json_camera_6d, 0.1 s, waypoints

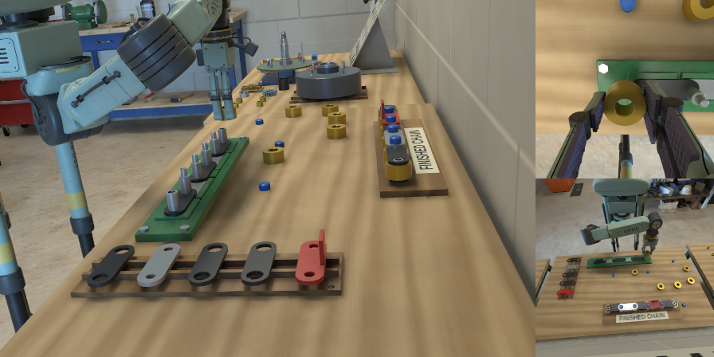R -92 -155 1317, 10 94 34, -14 35 -93, 43. Base. Camera 380, -9 -94 -33
{"arm": {"position": [-0.092, -0.155, 1.317], "rotation": [0.986, -0.046, -0.163, -0.137, 0.351, -0.926], "gripper": 0.043}, "base": [0.000, 0.000, 0.000]}

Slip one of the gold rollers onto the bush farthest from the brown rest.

{"arm": {"position": [-0.104, -0.149, 1.297], "rotation": [0.986, -0.047, -0.163, -0.137, 0.346, -0.928], "gripper": 0.032}, "base": [0.000, 0.000, 0.000]}
